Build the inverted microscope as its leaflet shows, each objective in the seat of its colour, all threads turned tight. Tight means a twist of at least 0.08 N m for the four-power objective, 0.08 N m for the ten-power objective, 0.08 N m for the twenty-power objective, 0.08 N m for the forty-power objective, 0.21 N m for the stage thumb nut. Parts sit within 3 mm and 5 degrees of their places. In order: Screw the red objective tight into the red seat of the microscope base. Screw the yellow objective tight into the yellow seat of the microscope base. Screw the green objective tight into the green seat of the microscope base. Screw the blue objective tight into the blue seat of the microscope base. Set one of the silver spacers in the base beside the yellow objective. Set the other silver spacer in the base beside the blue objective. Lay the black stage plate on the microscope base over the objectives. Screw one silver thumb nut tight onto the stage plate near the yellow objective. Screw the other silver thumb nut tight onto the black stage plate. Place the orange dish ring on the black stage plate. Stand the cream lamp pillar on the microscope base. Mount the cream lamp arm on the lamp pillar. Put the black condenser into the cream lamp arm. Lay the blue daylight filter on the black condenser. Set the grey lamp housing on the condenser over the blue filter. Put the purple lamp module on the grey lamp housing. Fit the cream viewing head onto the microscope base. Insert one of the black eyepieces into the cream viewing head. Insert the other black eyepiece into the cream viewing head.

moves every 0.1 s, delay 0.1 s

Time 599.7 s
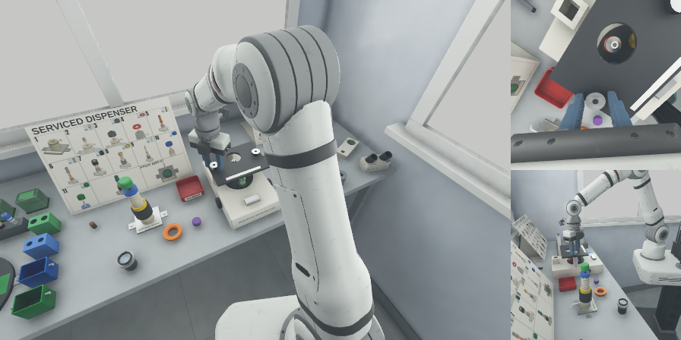C546 R467634383500600500596500472034e507529312

R500500500500442500500
R500499500500442500500
R500500500499441500500
R500500500499441500500
R500500500500442500500
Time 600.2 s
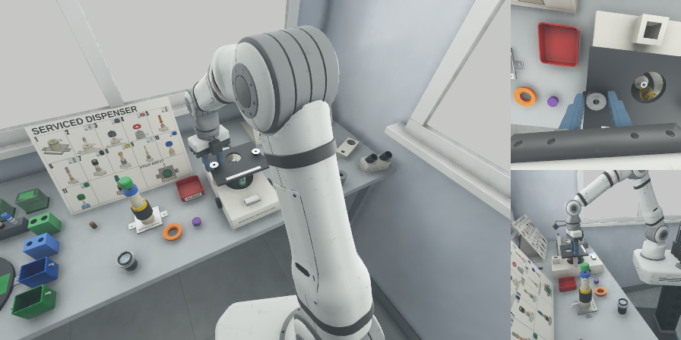C546 R467634383500600500572500569034e507529313

R501500500500442501500
R501500499500441501500
R500500500500441500500
R499499500500441500500
R499499500500441500500
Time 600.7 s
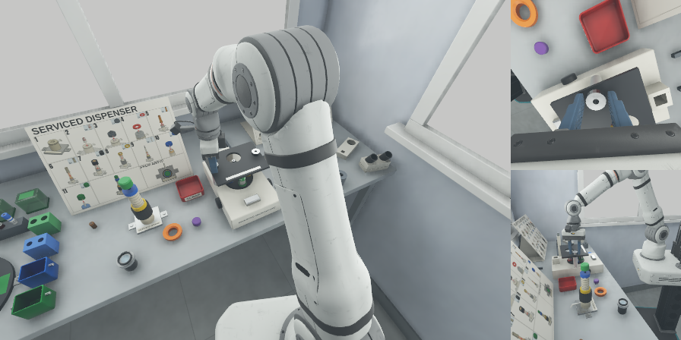C546 R467634383500600500477500597034e507529312

R501500500500442500500
R501500500500442500500
R500500500500441501500
R500500500500445501500
R500500500500465500500
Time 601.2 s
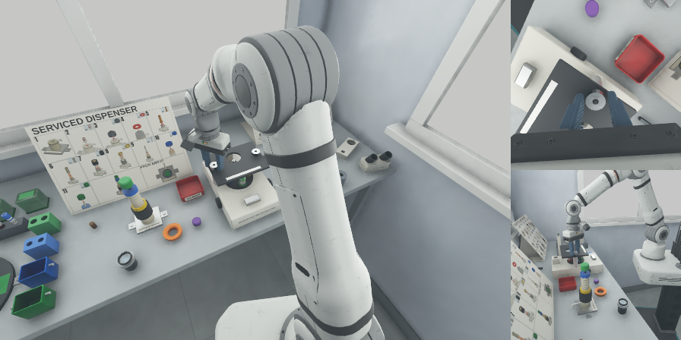C546 R467634383500600500404500529034e507529313

R500499500500486500500
hold
R500500499500500500500
R500500499500501500484
R500500500500504500500
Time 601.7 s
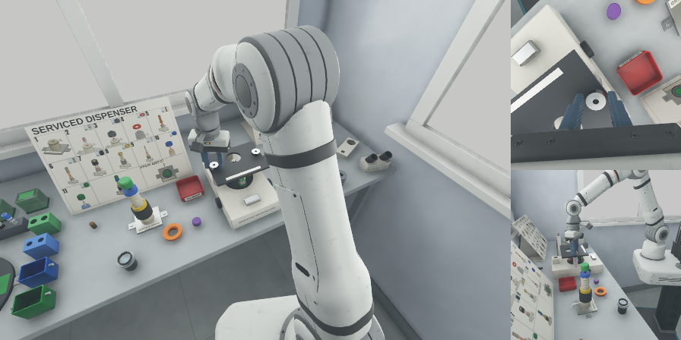C546 R467634383500600500400500508034e507529312

R500500500500511500500
R500500500500529500500
R500500500500547500500
R500500500500556499500
R500500500500558499504
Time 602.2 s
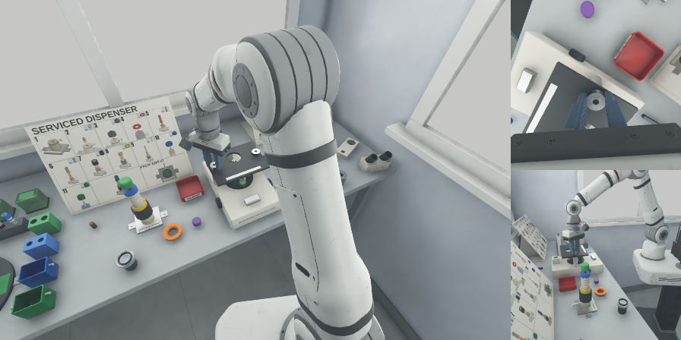C546 R467634383500600500416500554025e507529312

R500500500500559499500
R500500500500559499500
R500500500500558499500
R500500500500558499500
R500500500500559499500
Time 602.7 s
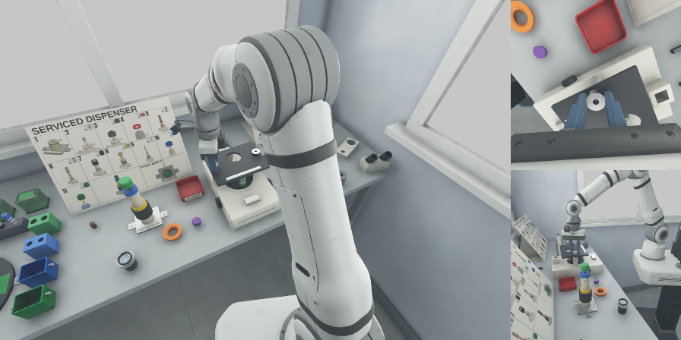C546 R467634383500600500503500600025e507529312

R500500500500559499500
R500500500500559500500
R500500500500559500500
R500500500500559500500
R500500499500559499500
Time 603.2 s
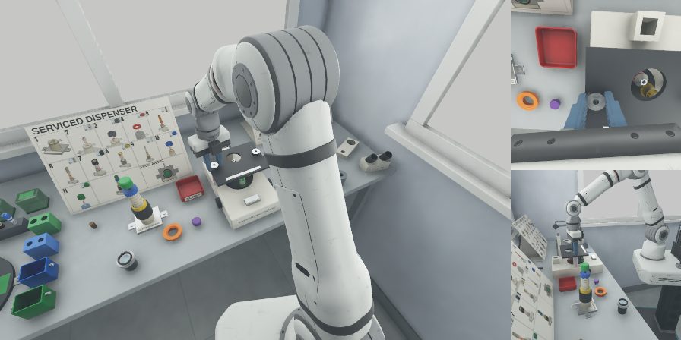C546 R467634383500600500588500547025e507529313

R500500499500559499500
R500500499500558499500
R500500499500558500500
R500500499500559499500
R500500499500559499500
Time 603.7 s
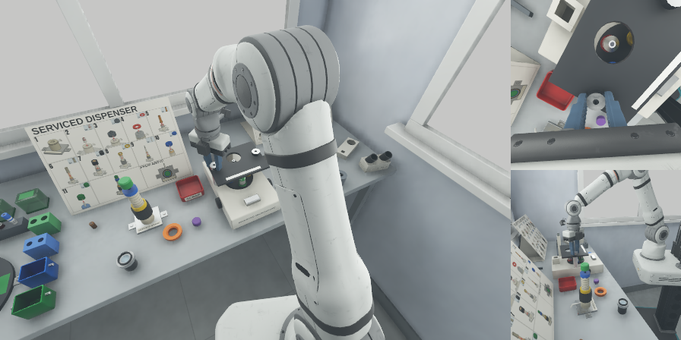C546 R467634383500600500585501448025e507529312

R500500500500559500500
R500500500500559500500
R500500500500559500500
R500500500500559500500
R500500500500558499500
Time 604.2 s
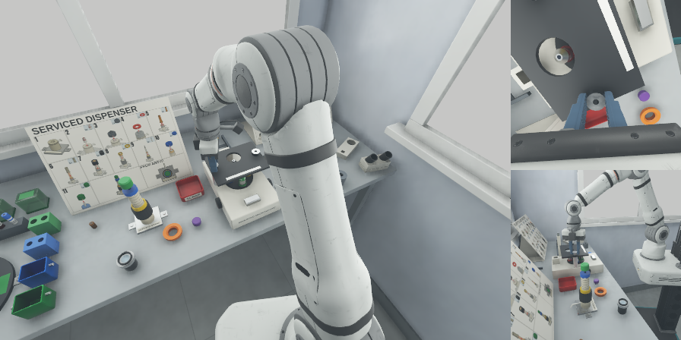C546 R467634383500600500497500400025e507529313

R500500500500558499500
R500500500500555500500
R500500500500536500500
hold
R500500500500503500500
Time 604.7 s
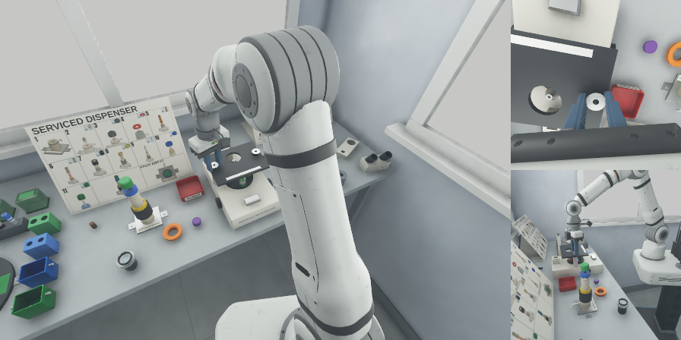C546 R467634383500600500424500435025e507529313

hold
hold
R500500500500495500510
R500500500500488500509
R500500500500471500500
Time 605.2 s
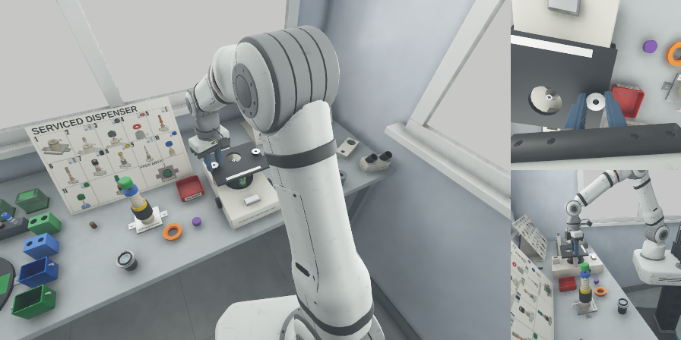C546 R467634383500600500427500432027e507529313

R500500500500453500500
R500499500500443500500
R500499500500441500500
R500500500500441500500
R500500500499441500500
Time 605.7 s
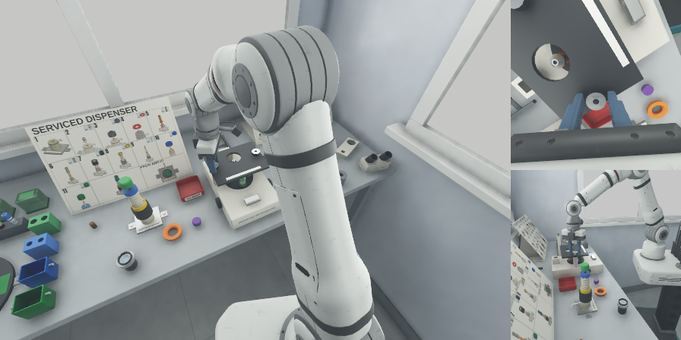C546 R467634383500600501505501400034e507529312

R500500500499441500500
R500499500500440501500
R500500499500440501500
R500499499500441500500
R500500500500441500500
